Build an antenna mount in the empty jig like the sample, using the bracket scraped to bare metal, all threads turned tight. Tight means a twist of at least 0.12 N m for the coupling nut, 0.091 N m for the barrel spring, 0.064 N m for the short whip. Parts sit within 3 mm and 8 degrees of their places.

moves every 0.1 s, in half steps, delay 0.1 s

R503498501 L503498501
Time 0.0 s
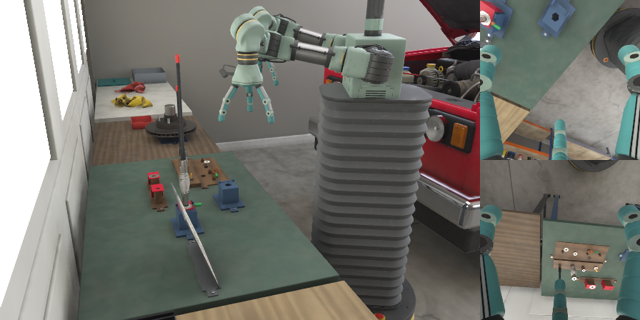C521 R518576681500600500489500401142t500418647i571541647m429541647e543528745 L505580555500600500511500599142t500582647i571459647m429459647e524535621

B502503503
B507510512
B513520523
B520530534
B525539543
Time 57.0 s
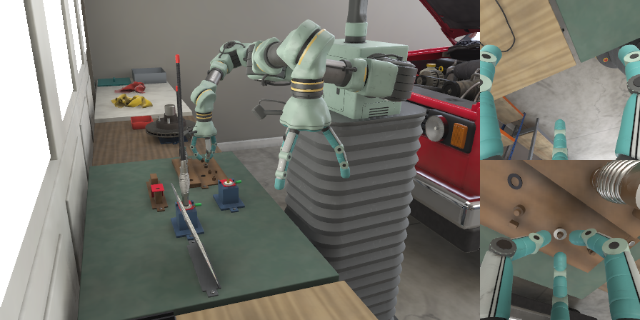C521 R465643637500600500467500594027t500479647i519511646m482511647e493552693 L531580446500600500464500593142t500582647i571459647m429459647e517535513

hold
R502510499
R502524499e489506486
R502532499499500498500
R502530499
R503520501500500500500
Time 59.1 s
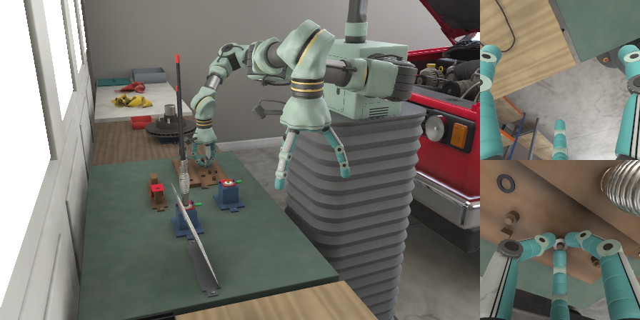C521 R465650637500600500467500594014t500485647i514508646m487507647e491554690 L531580446500600500464500593142t500582647i571459647m429459647e517535513

hold
R502480499
R504462495501504502500
R511450476499516503500
R519452452500532500500
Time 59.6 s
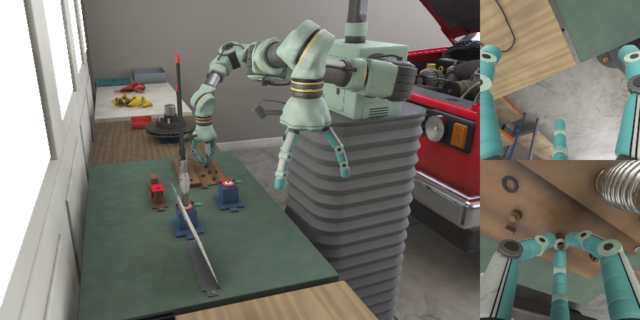C521 R465645635500600500471500596014t500485647i514508646m487507647e492552691 L531580446500600500464500593142t500582647i571459647m429459647e517535513

R531458419500554500500
R538466393500574500500
R544472375500586500500i494495497
R546474371500588500500t500506497i493495496m508496496
R547474368500578500500i492494496m509496496
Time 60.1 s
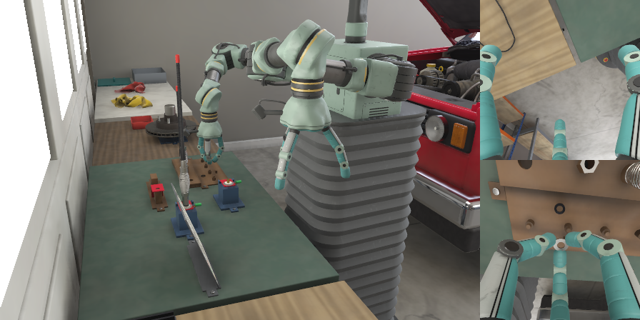C521 R473637611500600500526500597014t500486647i514508646m487507647e483553676 L531580446500600500464500593142t500582647i571459647m429459647e517535513

R548474370500562500500t500507497i491495496e454508380
R546474371500540500500
R546474371499520498500
R544474372t500505498i492496497m507497497
R545476377t500504498i493496497m505497497
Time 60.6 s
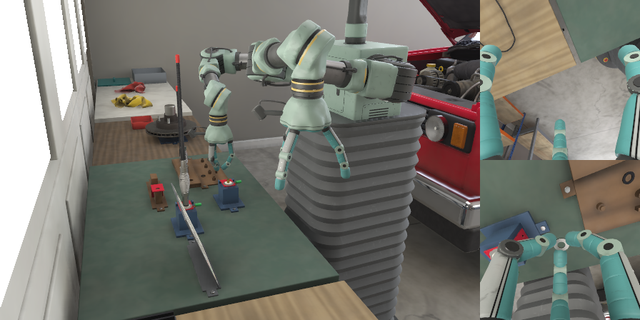C521 R483632581500600500554500584014t500486646i515508647m488507647e474554648 L531580446500600500464500593142t500582647i571459647m429459647e517535513

R540482392
R533488410498500501500
R521502444
R512512474
R505512492
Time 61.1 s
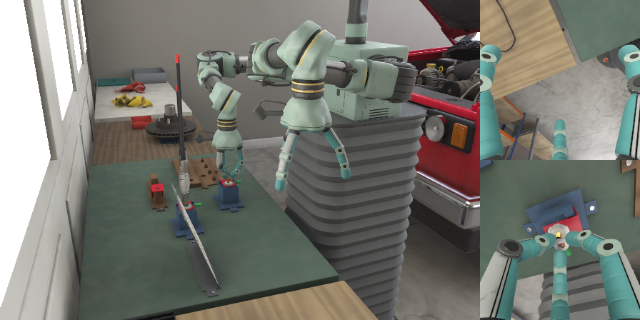C521 R489631563500600500554500584014t500486646i515508647m488507646e474554630 L531580445500600500464500593142t500582647i571459647m429459647e517535513

R503506501
hold
hold
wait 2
Ri492496496m506498498
R500498504
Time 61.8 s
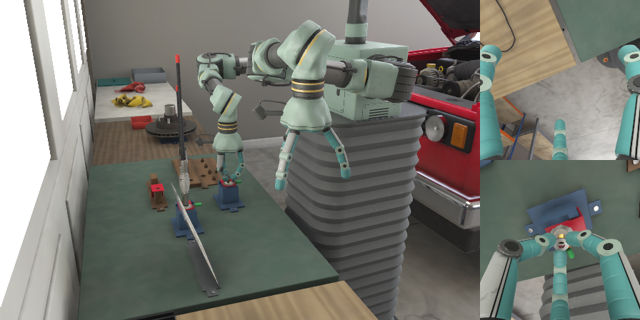C521 R489632562500600500554500584014t500486646i515508647m488507646e474556629 L531580446500600500464500593142t500582647i571459647m429459647e517535513

hold
hold
hold
hold
R501502502
R501504502501500502500
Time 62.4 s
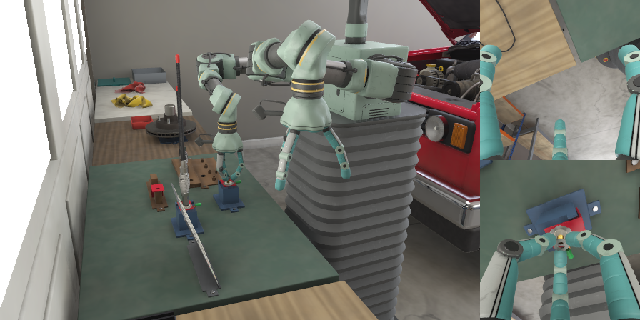C521 R489632563500600500554500584014t500486646i514508646m487508647e474556629 L531580446500600500464500593142t500582647i571459647m429459647e517535513

R501508502
R501508502
R501508502
R501508502
hold
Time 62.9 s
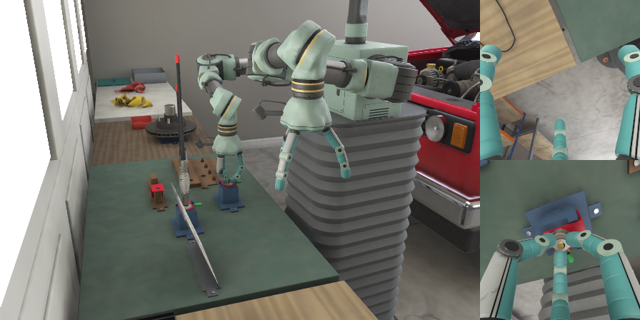C521 R489635563500600500554500584008t500488645i511506645m490507646e474557629 L531580446500600500464500593142t500582647i571459647m429459647e517535513

Rt500502499i497499499m504497498
R501498502
Rt500502499i498499499
hold
hold
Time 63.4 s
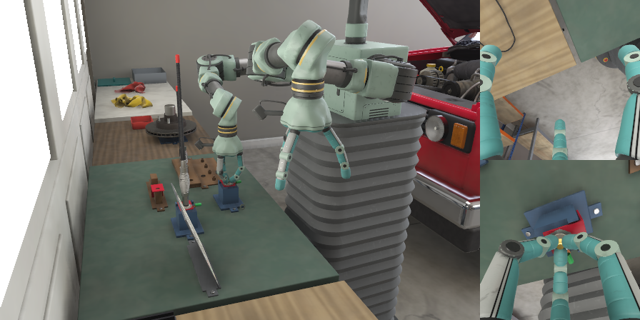C521 R489635563500600500554500584006t500489645i510506644m491506645e474557629 L531580446500600500464500593142t500582647i571459647m429459647e517535513

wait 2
Rm503498498
Rt500501500i499500500m501499500
Rt500499500i501500500m499500500
Rt500498500i502501500m498501500
Rt500496500i503502500m497502500
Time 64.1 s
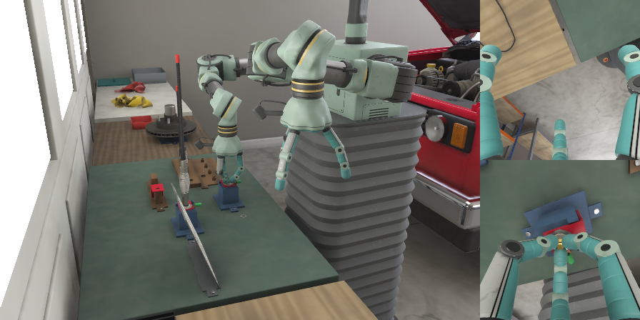C521 R489635563499600500554500584007t500488645i510506645m490507646e474557629 L531580446500600500464500593142t500582647i571459647m429459647e517535513

Rt500495500i504502500m496502500
Rt500494501i505503501m493504501
Rt500495501m492504501
Rt500496501i504502502
Rm497501501
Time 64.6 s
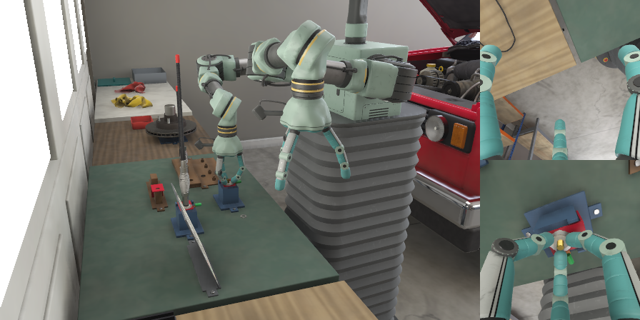C521 R489635563499600500554500584022t500481646i516509645m483511646e474557629 L531580446500600500464500593142t500582647i571459647m429459647e517535513

Ri502501501
Rm500499500
R503496501m501499500
R503488501
R503480501499500498500
R501476502
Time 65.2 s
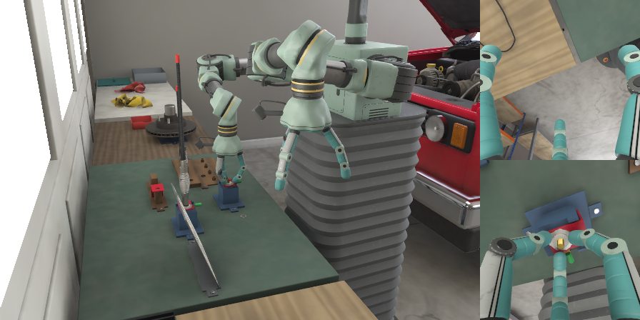C521 R489633562500600500554500584025t500480646i518510646m482510647e474556629 L531580446500600500464500593142t500582647i571459647m429459647e517535513

R502478503
hold
hold
R501496502
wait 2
R504486500i498499499m502499499
